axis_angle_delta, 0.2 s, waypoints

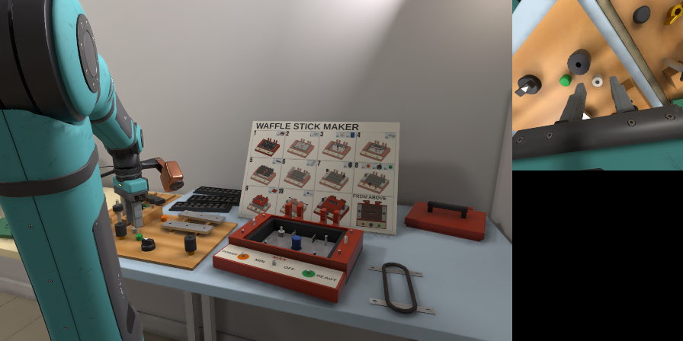R 405 142 35, 0 0 -100, 61 79 0, 38. Camera -349 -310 368, 96 14 -24, 14 -99 -2

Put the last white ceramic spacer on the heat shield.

position: 0.0 -0.1 -0.7
